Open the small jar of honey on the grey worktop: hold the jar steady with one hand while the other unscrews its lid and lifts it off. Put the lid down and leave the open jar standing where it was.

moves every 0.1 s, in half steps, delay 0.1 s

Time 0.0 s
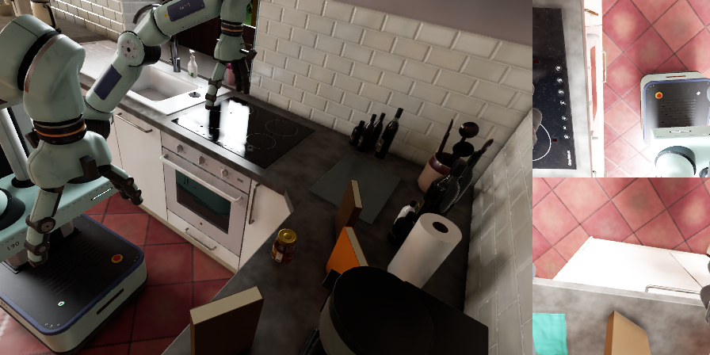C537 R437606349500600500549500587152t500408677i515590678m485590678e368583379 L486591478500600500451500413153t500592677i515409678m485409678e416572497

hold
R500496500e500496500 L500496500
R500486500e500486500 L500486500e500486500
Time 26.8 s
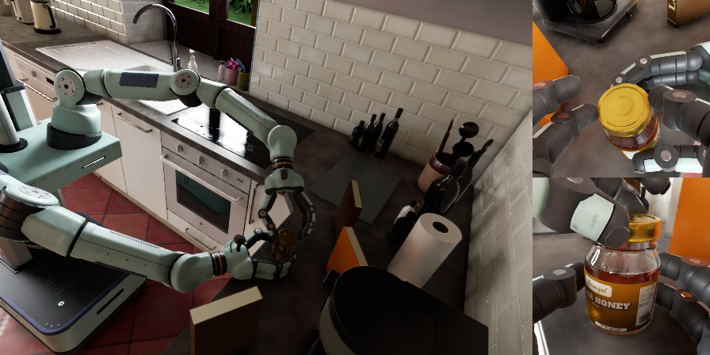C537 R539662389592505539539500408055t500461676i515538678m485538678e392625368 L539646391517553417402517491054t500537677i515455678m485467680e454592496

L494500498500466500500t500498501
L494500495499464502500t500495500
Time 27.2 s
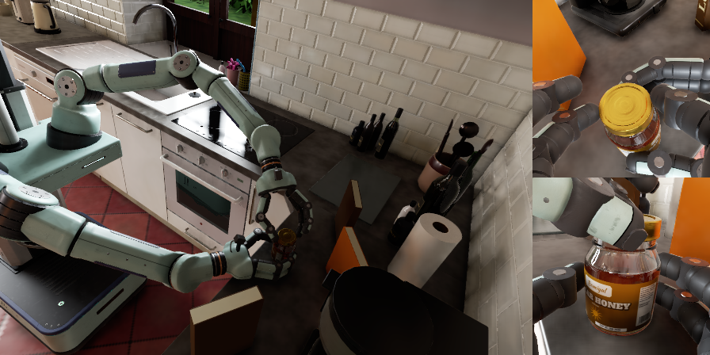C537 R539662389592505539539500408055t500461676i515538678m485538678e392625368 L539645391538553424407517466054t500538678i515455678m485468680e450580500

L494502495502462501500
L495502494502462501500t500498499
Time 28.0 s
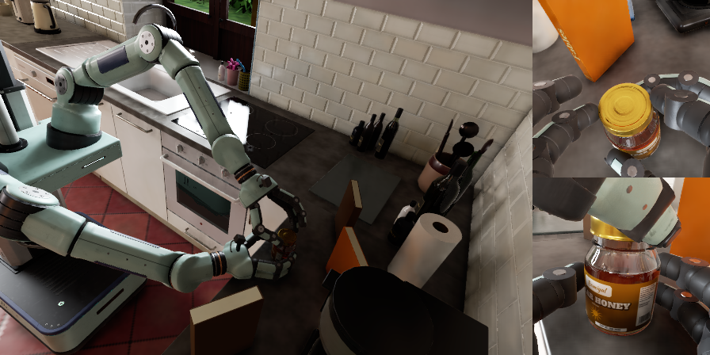C537 R539662389592505539539500408055t500460676i515538678m485538678e393625368 L538645390571553454439516423054t500538677i515455678m485468680e433561472

L498502496502470501500e443498405
L499502494503474500500t500498499
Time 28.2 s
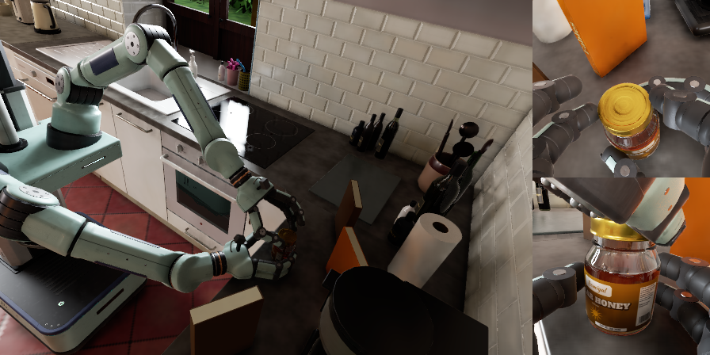C537 R539662390592505539539500408055t500460676i515538678m485538678e393625368 L538646391575553460445516418054t500537677i515455678m485468680e427560463

L499500494501476498500t500497499
L499500494500478500500t500495499e456516431
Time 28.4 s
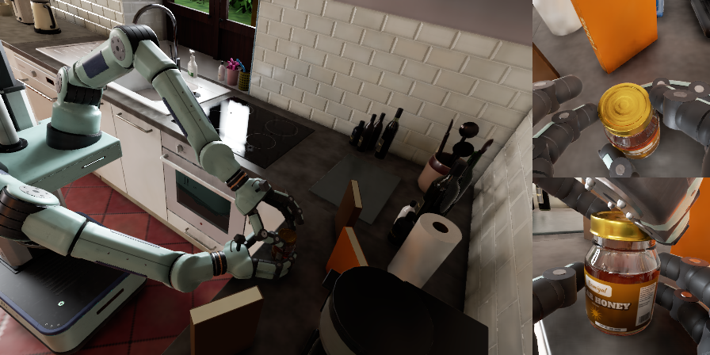C537 R539662390592505539539500408055t500460676i515538678m485538678e393625368 L538645391579553469454517413055t500539677i515455678m485469680e422561455

L500498493500480500500t500491498
L499498494501480498500t500488498
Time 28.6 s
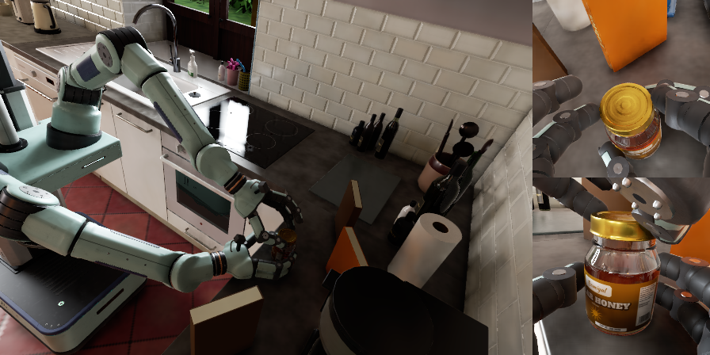C537 R539662389592505539539500408055t500460676i515538678m485538678e393625368 L538645391580553473459516410055t500539677i515455678m485469680e418562449

L497500493501478498500t500486497
L499500494500476500500
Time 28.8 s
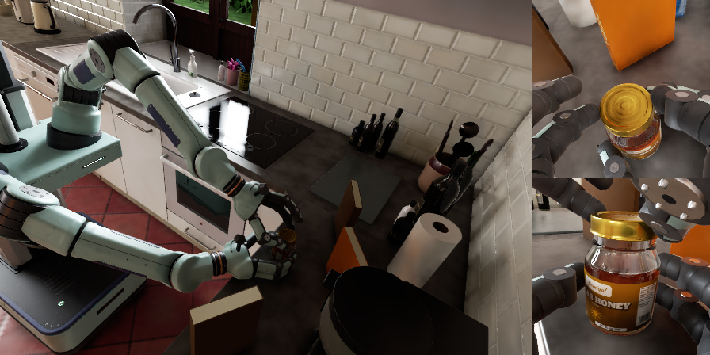C537 R539662389592505539539500408055t500460676i515538678m485538678e393625368 L538645390583553481468517407054t500537677i515455678m485468680e417564447

L501500496498470499500e513528492
L501498496498464499500
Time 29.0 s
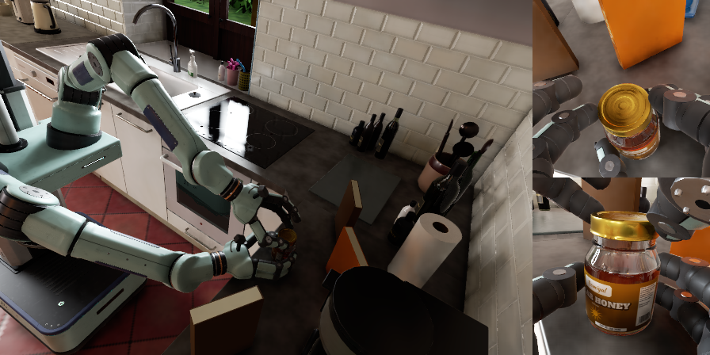C537 R539662389592505539539500408055t500460676i515538678m485538678e393625368 L538645390584553487475517405053t500537676i515455678m485467680e418567446

L501498496500462500500
L501498496500464500500
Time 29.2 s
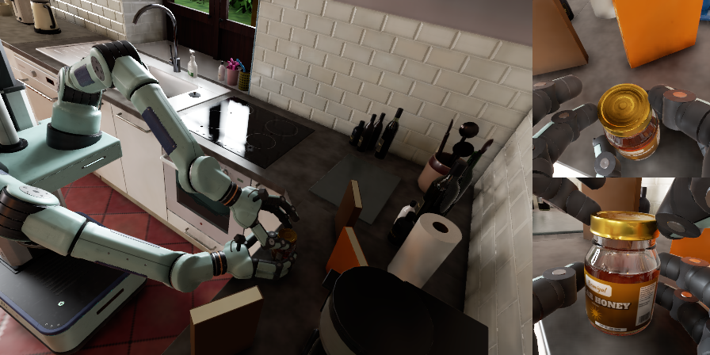C537 R539662389592505539539500408055t500460676i515538678m485538678e393625368 L538645390585553502492516402053t500536676i515455678m485467681e420572443

L501500496501466498500
L501500496501468498500
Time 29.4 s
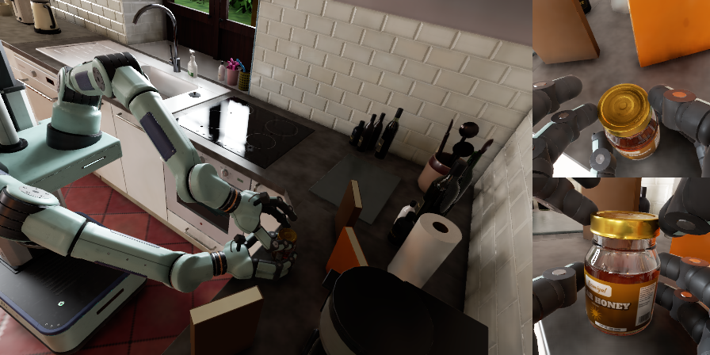C537 R539662389592505539539500408055t500460676i515538678m485538678e393625368 L538645390584553510501516401053t500536676i515455678m485467681e421579440

L501500496500474500500
L500498500500482500500
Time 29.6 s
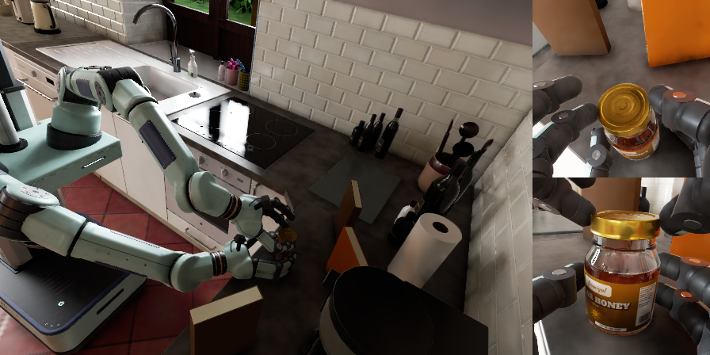C537 R539662389592505539539500408055t500460676i515538678m485538678e392625368 L538645389582553519512516402053t500536676i515455678m485467681e422588438

L499496502501490498500
L500494500
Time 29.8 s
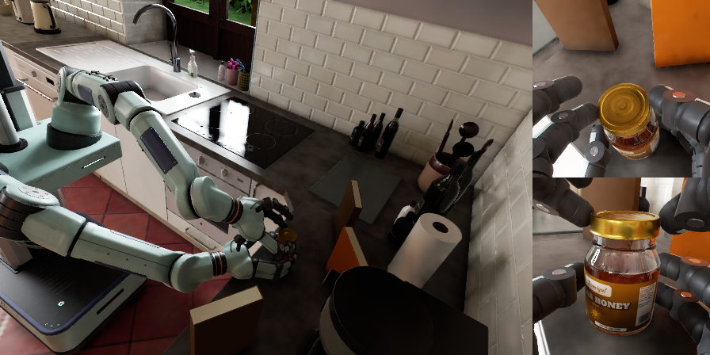C537 R539662389592505539539500408055t500460676i515538678m485538678e393625368 L538645389581553524518516403053t500536676i515455678m485467681e422592436

L500492500
hold
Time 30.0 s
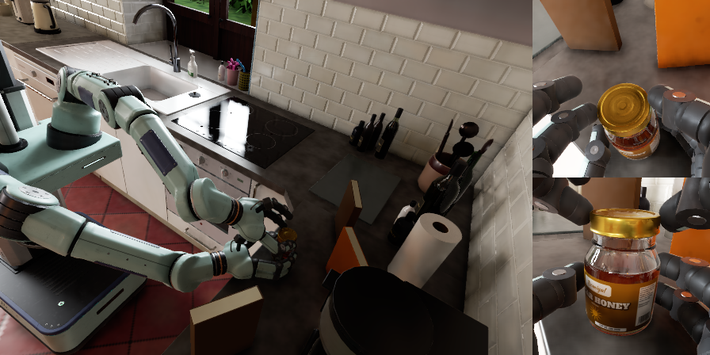C537 R539662389592505539539500408055t500460676i515538678m485538678e393625368 L538644389581553525519517403053t500536676i515455678m485467681e422592436

L500496500
hold
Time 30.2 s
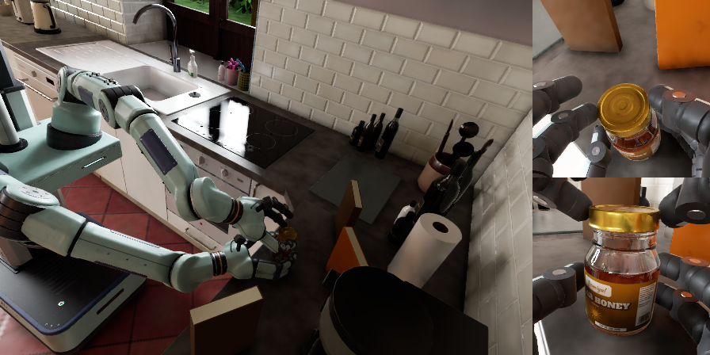C537 R539662389592505539539500408055t500460676i515538678m485538678e393625368 L538644389581553525519517403053t500536676i515455678m485467681e422592436

hold
hold
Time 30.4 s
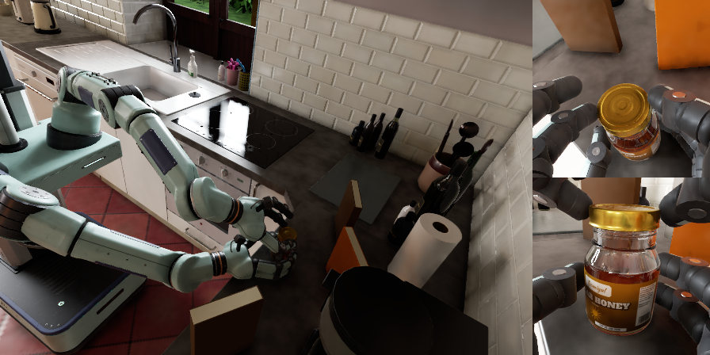C537 R539662389592505539539500408055t500460676i515538678m485538678e393625368 L538644389581553525519517403053t500536676i515455678m485467681e422592436

L500494500
L500488500
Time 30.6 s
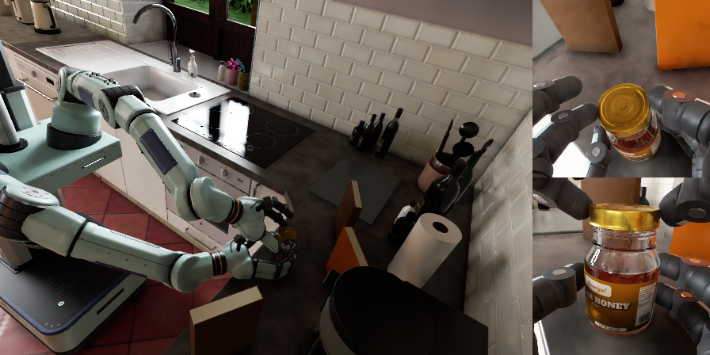C537 R539662389592505539539500408055t500460676i515538678m485538678e393625368 L538644389581553525519517403053t500536676i515455678m485467681e422592436

L500478503500504500500
L501470506500510500500
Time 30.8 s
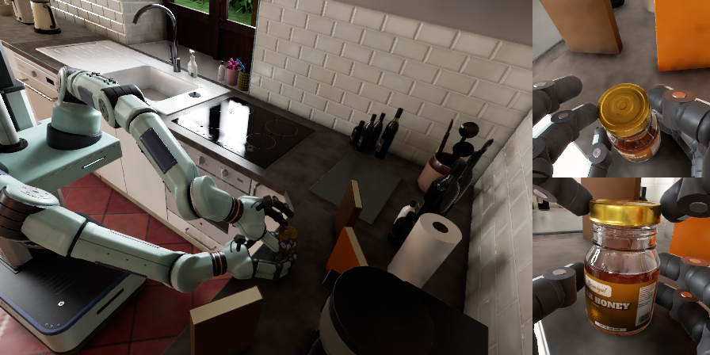C537 R539662389592505539539500408055t500460676i515538678m485538678e392625368 L538642389582553524518517403053t500536676i515455678m485467681e422589437

L508466513500520500500
L512468521499526502500
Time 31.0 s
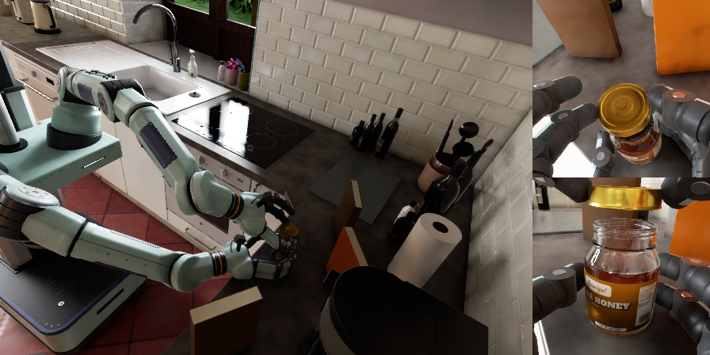C537 R539662389592505539539500408055t500460676i515538678m485538678e393625368 L539639390583552521514517402053t500536676i515455678m485467681e421581440

L518476533499530502500
L524486542500534500500e499418556
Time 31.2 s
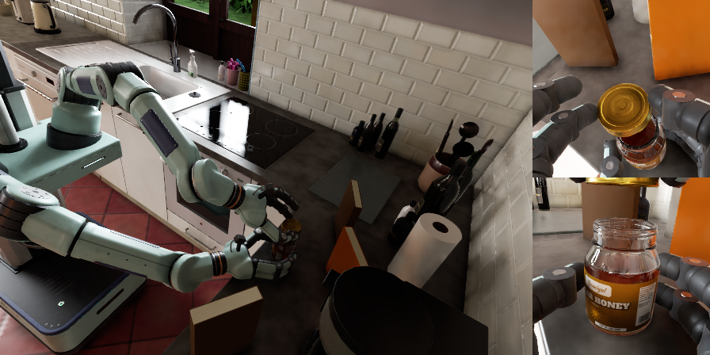C537 R539662389592505539539500408055t500460676i515538678m485538678e393625368 L541636392584553512503517401053t500536676i515455678m485467681e421571445

L528498550500538500500e502430558
L528504550499540502500
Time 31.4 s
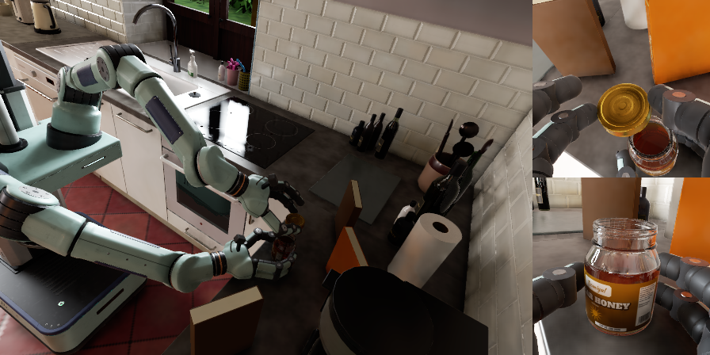C537 R539662389592505539539500408055t500460676i515538678m485538678e393625368 L543635397585552501490517402053t500536676i515455678m485467681e421564451

L524508542499534502500
L519510528499524502500
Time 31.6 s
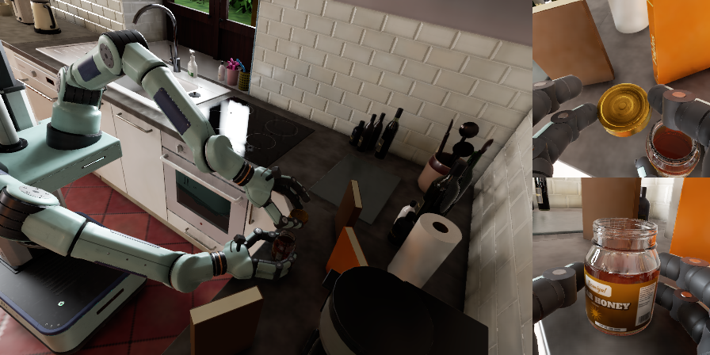C537 R539662390592505539539500408055t500460676i515538678m485538678e393625368 L547636403584553486474517405053t500536676i515455678m485467681e423560457

L515510521500518500500
L513508519500516500500
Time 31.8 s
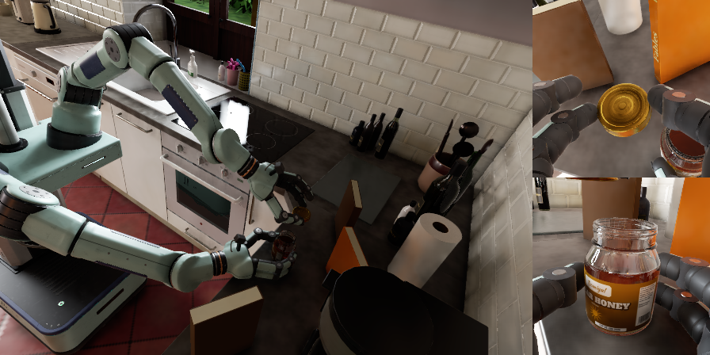C537 R539662390592505539539500408055t500460676i515538678m485538678e393625368 L548637404583553482469517406053t500536676i515455678m485467681e424559459

L512508521500516500500e515494528
L512510521499516502500
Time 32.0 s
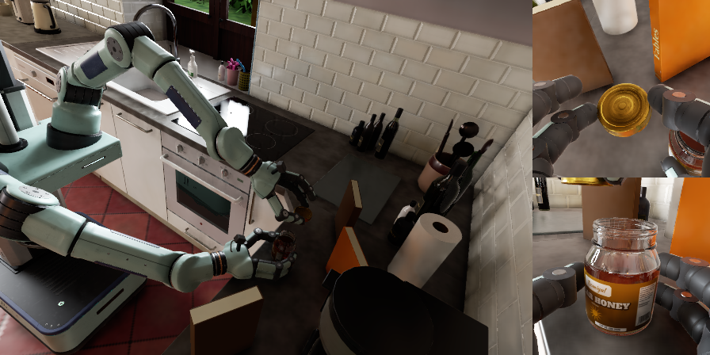C537 R539662389592505539539500408055t500460676i515538678m485538678e393625368 L550638407581553476462517409053t500536676i515455678m485467681e425558461

L510514520499518502500
L510514517500518500500
